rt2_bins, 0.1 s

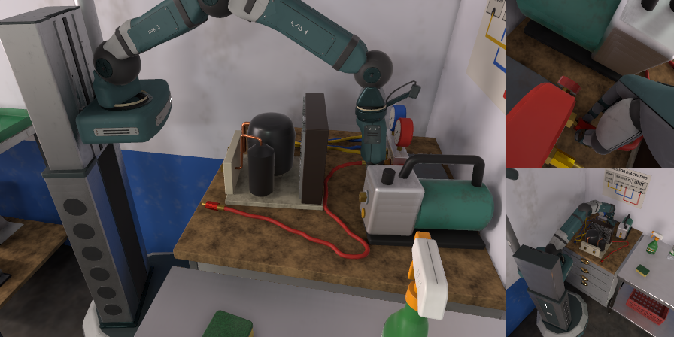R 699 -196 290, 29 53 -79, -22 -77 -60, 4, tips 15 34 123, 16 60 125, 7 45 62. Base. Camera 402 -918 735, 0 85 -53, 100 -1 -2

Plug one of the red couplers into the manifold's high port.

0 129 128 128 128 128 130 255 128 128 128 128 128 128 128 128 128 128 128 128
